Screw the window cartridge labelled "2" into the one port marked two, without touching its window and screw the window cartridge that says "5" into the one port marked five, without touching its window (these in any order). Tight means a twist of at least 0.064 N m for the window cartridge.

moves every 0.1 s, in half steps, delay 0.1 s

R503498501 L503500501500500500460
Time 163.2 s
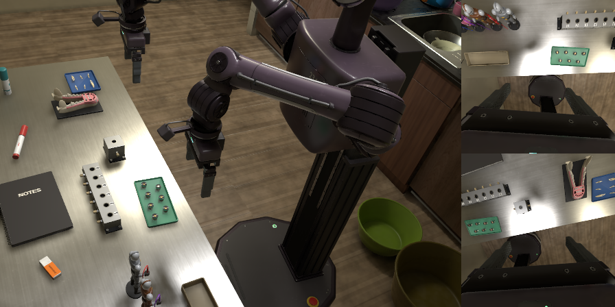C543 R458687522500600500466500594110e515610572 L510691428500600500466500594110e577609397

L490508508500500500460
L470522518500502500460
L449540532500504500500
L432554544500506500460
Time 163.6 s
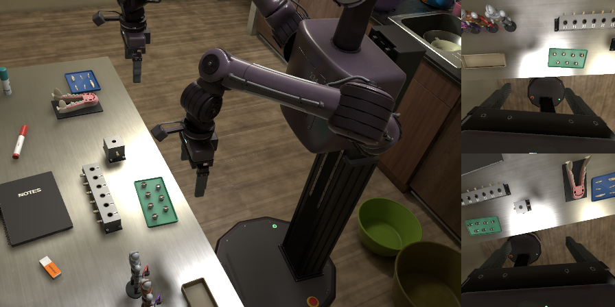C543 R458687522500600500466500594110e515610571 L503696432501600500468500595093e570611401

L424564549501506502460
L425568548499506503460e420538558
L431572544499506503460e423554553
L434576541501504502470e425568553
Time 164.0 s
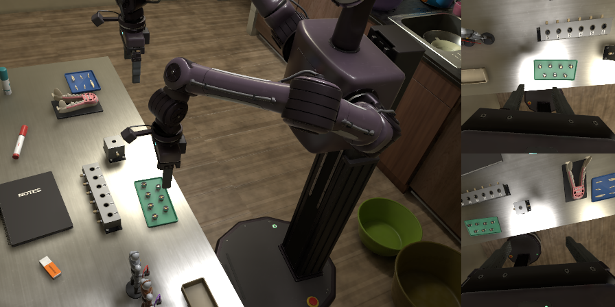C543 R458687522500600500466500594110e515610572 L488709442501600499472501596047e556617410

L437584538501504502500e434574554
L442590534501506502500e442582553
L456586527501506502500e455578547
L470574518499504503500e470568535
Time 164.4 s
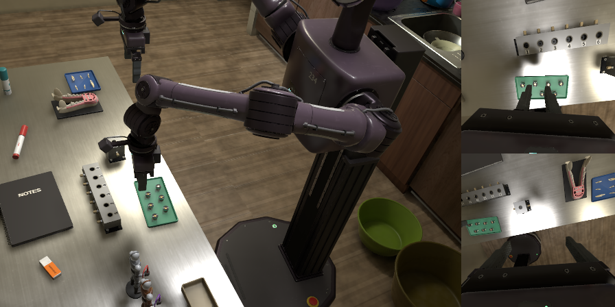C543 R458687522500600500466500594110e515610572 L473731451501600500476500597024e539637424

R506498498 L484556510499504503500e479556526
L493538504
L498520501
L501506497
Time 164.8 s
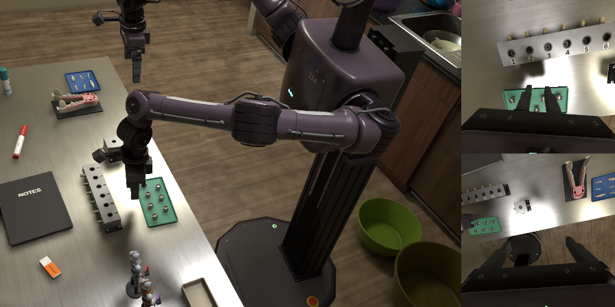C543 R458687522500600500466500594110e515610572 L470740453500600500478501597024e536645427

L504500499
hold
hold
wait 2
L506498498
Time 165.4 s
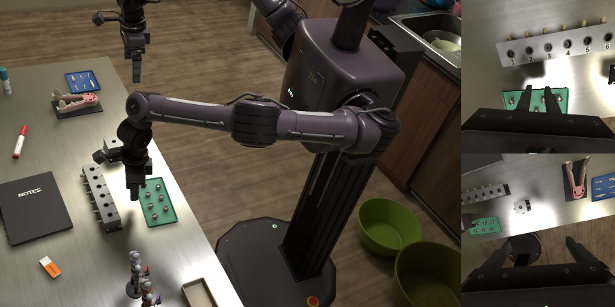C543 R458687522500600500466500594110e515610572 L470740453500600499478500597024e537645427

L507496496
hold
hold
L504500501
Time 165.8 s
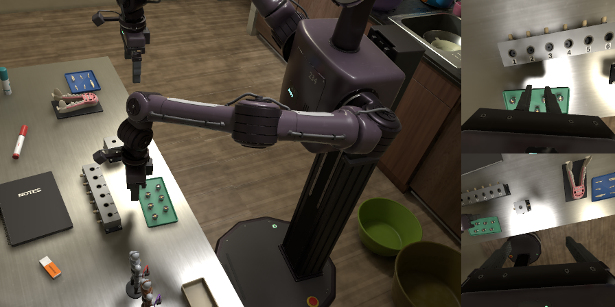C543 R458687522500600500466500594110e515610572 L471740452500600500478500597024e537644426

L505500503
L517498513501502502500
L532498525501506504500
L545498540500508506500
L553502550498508507500
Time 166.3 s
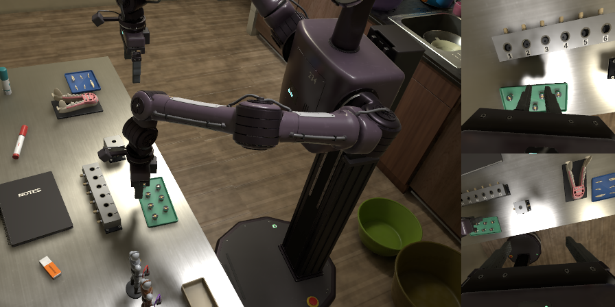C543 R458687522500600500466500594110e515610572 L475740457498600500481500598024e538643422

L549506547499508504500
L540508537499506504500e501498497
L527510523499504504500
L515510512
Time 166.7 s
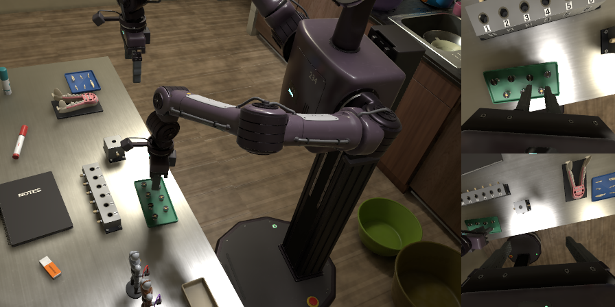C543 R458687522500600500466500594110e515610572 L484742466493600499486500599024e539642421

L508506506
hold
hold
L504506499
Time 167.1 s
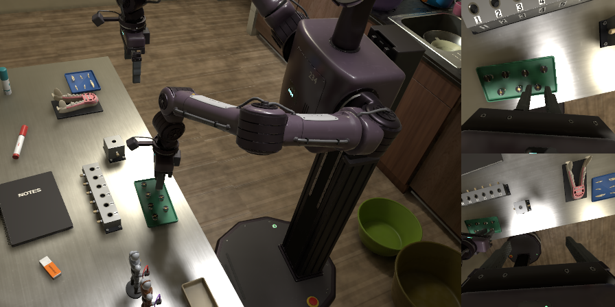C543 R458687522500600500466500594110e515610572 L485743467493600499486500599024e539643421

L501514497500502500500
L501514497
L504512499
L504506499
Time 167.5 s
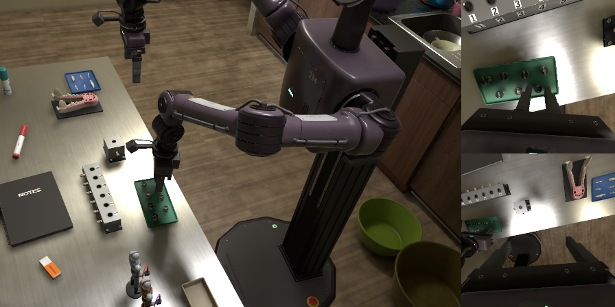C543 R458687522500600500466500594110e515610572 L485746467493600499487500599024e539644421

hold
hold
L502498499500500500475
hold
L504500499
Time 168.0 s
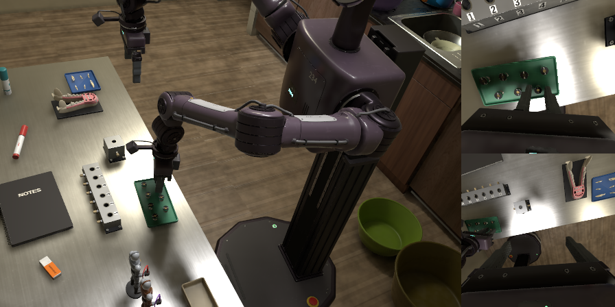C543 R458687522500600500466500594110e515610572 L485747467493600499487500599024e538645421

hold
hold
hold
hold
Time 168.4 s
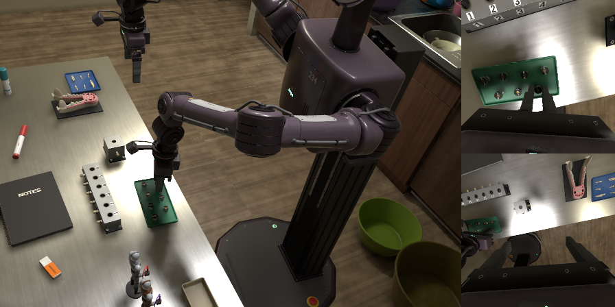C543 R458687522500600500466500594110e515610572 L485747467493600499487500599014e538645421

hold
L502478499
L499460496
L478460480500502500500
L454468463500504500500e499486511
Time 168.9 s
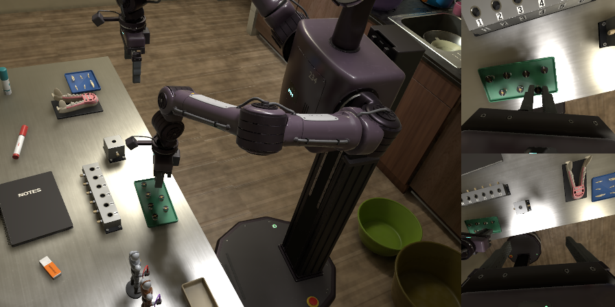C543 R458687522500600500466500594110e515609572 L484741467493600499488500599014e539643421

L436474448500506500500e496492518
L428482442500508500500e492502526
L425486441501508502500e486510539
L428490442501508502500
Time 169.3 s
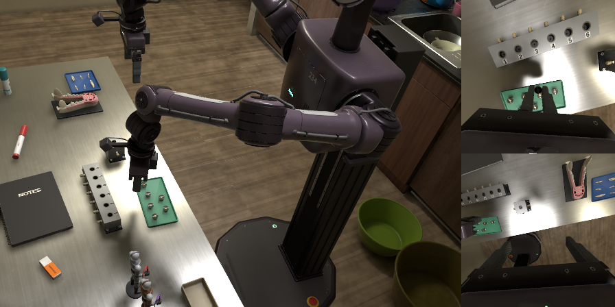C543 R458687522500600500466500594110e515610572 L467736453494600500493500600014e537641426

L439496449499506503500
L452502459498506501500
L467506471e484550558
L482506483501502502500e493544540
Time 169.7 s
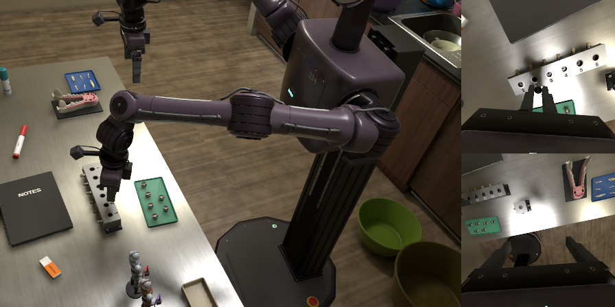C543 R458687522500600500466500594110e515610572 L455737444494600500498500600014e534649437

L495510491
L503512497
L506508500
hold
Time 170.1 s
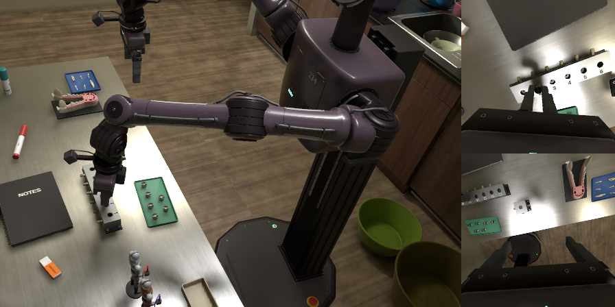C543 R458687522500600500466500594110e515609572 L453739443493600500498500600014e533652439

hold
hold
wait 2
L512498498
hold
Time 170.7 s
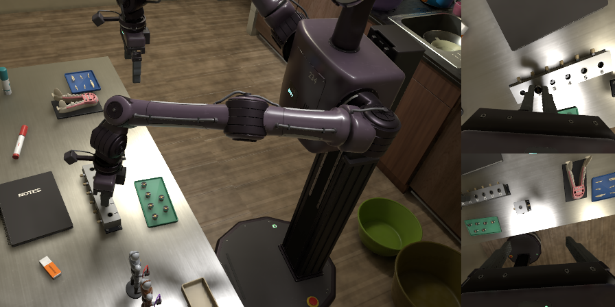C543 R458687522500600500466500594110e515610572 L453739443493600500498500600014e533653440

hold
hold
hold
L506502498
L508506497
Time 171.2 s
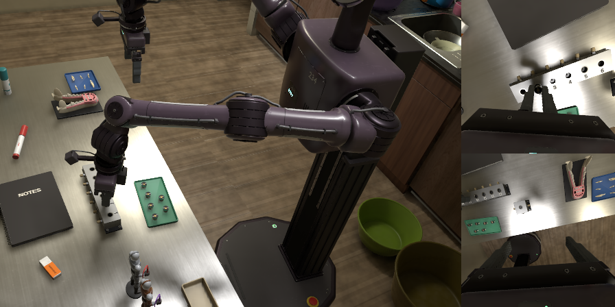C543 R458687522500600500466500594110e515610572 L454739443493600500498500600014e534652438

L508506497
L508506497
L506506500
L508504499
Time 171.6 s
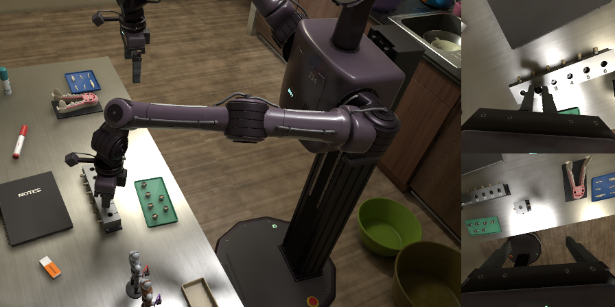C543 R458687522500600500466500594110e515610572 L454741443493600500498500600014e534653438

hold
hold
L506504500497536499500
L506504500494574500500
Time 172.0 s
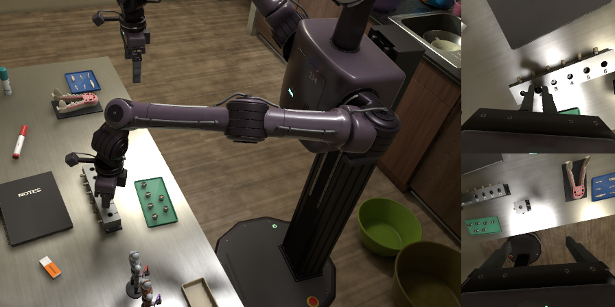C543 R458687522500600500466500594110e515610572 L454741443493600500502500600014e534653439

L506504500494596500500e499496503
L506504498494608500500e497508505
L506504498492612501500e501512508
L506504498490612501500e501508508
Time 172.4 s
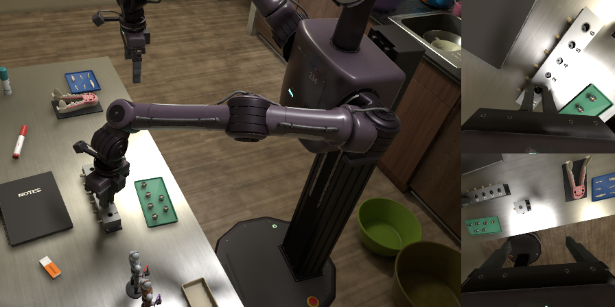C543 R458687522500600500466500594110e515609572 L454741443493600501570504571015e534651438

L506504500490612501500e498508507
L506504500492614501500e498510507
L506504500492614501500e501512508
L506502500492614501500e499512509
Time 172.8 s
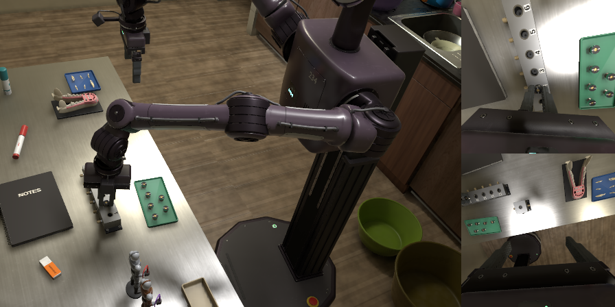C543 R458687522500600500466500594110e515609572 L453741443493600500599507493014e534651438

L506502500492614501500e501510508
L506502500492612501500e498510507
L506502500492612501500e498510507
L506502500491614499500e497508511
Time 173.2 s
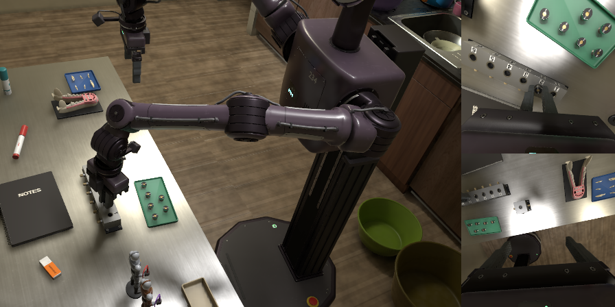C543 R458687522500600500466500594110e515609572 L453741443493600500559504419015e534651438

L508502499491614499500e499508511
L508502499492612501500e499508504
L508500499494612500500e499508504
L508500499491612499500e497512511
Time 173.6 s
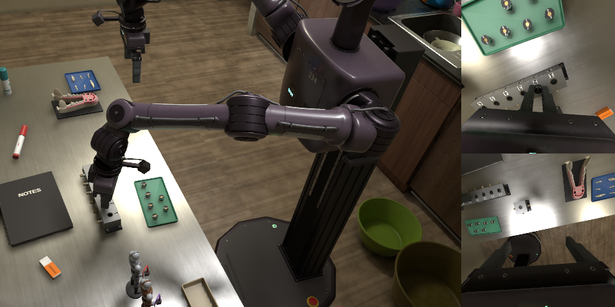C543 R458687522500600500466500594110e515609572 L453741443493600500487499401014e534651438

L508500499491612499500e496510512
L508500499492612501500e500506506
L508500499492612501500e500506506
L508500499492610501500e500502506
